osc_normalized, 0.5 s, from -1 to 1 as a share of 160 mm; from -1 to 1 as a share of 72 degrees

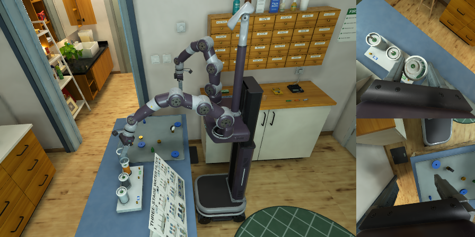R 299 -369 301, 0 0 -100, 0 100 0, 94. L 682 277 231, 46 27 -85, 50 -87 -1, 56. Base. Camera 308 1186 1111, 2 -81 -59, -100 2 -6

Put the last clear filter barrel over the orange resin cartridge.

[0.000, 0.000, 0.000, 0.000, 0.000, 0.000, -1.00, 0.009, 0.000, -0.381, 0.000, 0.000, 0.000, -0.07, 0.000, 0.000, 0.000]
